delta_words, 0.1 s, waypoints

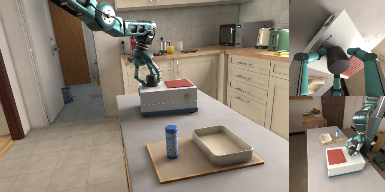R 18 223 976, 28 95 9, 91 -30 29, 62, tips 0 -39 152, 34 20 153, -34 20 153. Base. Camera 1178, -2 29 96, 100 8 0

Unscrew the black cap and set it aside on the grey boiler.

R right 1 near 1 cw 16 close 1t500500500i500500500m500500500 B500500500
